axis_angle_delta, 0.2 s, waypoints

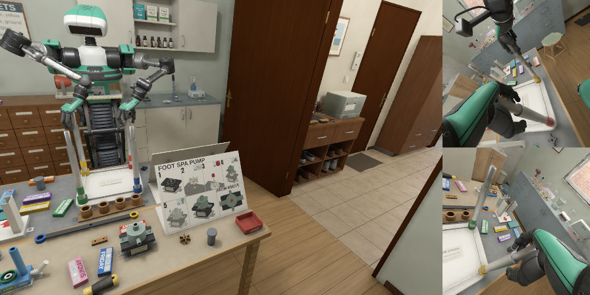R 484 -135 316, 0 0 -100, 58 -82 0, 41, tips 15 19 124, 24 74 125, 7 74 125, -10 40 66, -21 39 59. L 499 108 316, 0 1 -100, -26 96 1, 40, tips 15 -19 124, 23 -74 125, 6 -74 125, -10 -40 66, -22 -39 59. Base. Camera 1743 -40 772, -77 47 -44, 48 87 8

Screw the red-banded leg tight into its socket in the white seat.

right position: 0.0 0.0 0.0; rotation: 0.01 -0.01 1.00 17.6; gripper: 4.1; thumb: 0.0 0.0 0.0; index: 0.0 0.1 0.0; middle: 0.0 0.0 0.0; ring: 0.0 0.0 0.0; little: 0.1 0.0 0.0
left position: -0.1 -0.1 0.0; rotation: -0.03 -0.02 1.00 20.3; gripper: 4.0; thumb: 0.0 0.0 0.0; middle: 0.0 0.0 0.0; ring: -0.1 0.0 0.0; little: 0.0 0.0 0.0
base: 0.0 0.0 0.0
